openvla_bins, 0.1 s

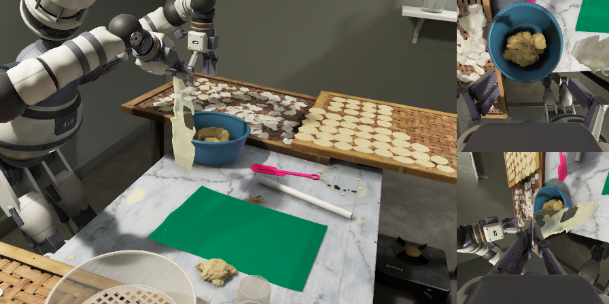R -121 -202 1066, 38 19 90, -32 95 -7, 2. L -85 -218 1267, -7 89 46, -37 40 -83, 120. Camera 1369, 7 -89 -46

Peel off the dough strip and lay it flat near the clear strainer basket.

120 131 129 125 122 126 0 128 128 128 128 128 128 255
